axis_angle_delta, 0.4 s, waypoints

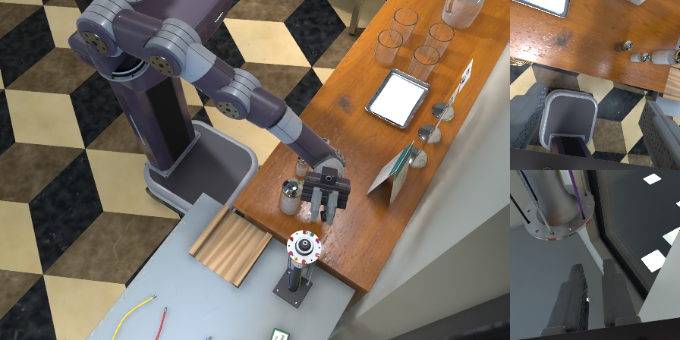R 648 -288 397, 26 -77 59, 94 33 0, 18. L 379 240 443, 31 -26 -91, 3 -96 28, 94. Base. Camera 711 -598 1170, -26 37 -89, 84 54 -2

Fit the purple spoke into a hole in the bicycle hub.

right position: -3.3 4.9 -0.4; rotation: 0.95 0.31 -0.01 22.8; gripper: 5.5
left position: -0.1 0.1 0.0; rotation: -0.37 -0.93 -0.07 0.1
base: 0.0 0.0 0.0
